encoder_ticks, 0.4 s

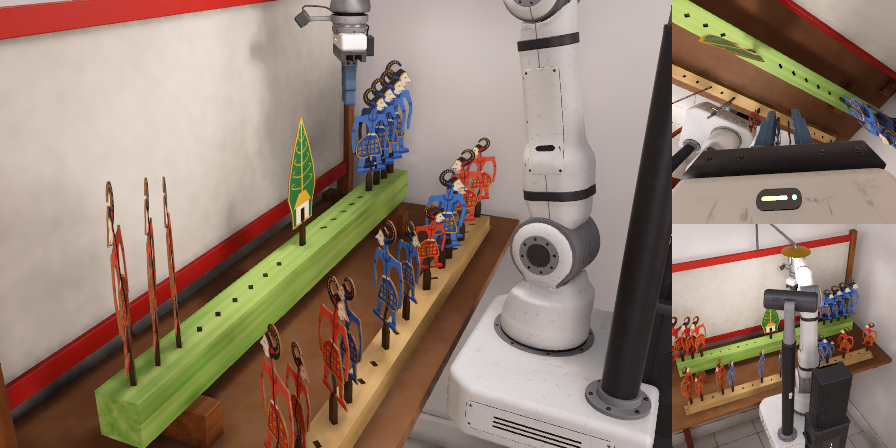R joints 14 5 90 0 85 -49, 488 -107 1196, 0 0 -100, 57 -82 0, 22. Torso joints 447. Base. Camera -90 1073 1468, 42 -82 -38, -89 -46 0
2209,2101,3074,2048,3018,1488,22,447,0,0,2048

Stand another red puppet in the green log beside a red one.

2039,2014,3199,2053,2982,1809,22,447,0,0,2048
